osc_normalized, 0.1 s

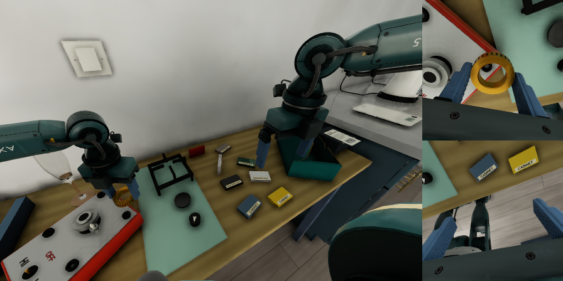R 310 -277 260, 0 0 -100, 0 -100 0, 110. L 433 116 135, 0 0 -100, -36 -93 0, 57. Base. Camera 112 -29 492, 78 -27 -57, -33 -94 0

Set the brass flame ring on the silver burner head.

[0.000, 0.000, 0.000, 0.000, 0.000, 0.000, -1.00, -0.012, 0.143, 0.025, -0.004, -0.009, 0.079, 0.13, 0.000, 0.000, 0.000]
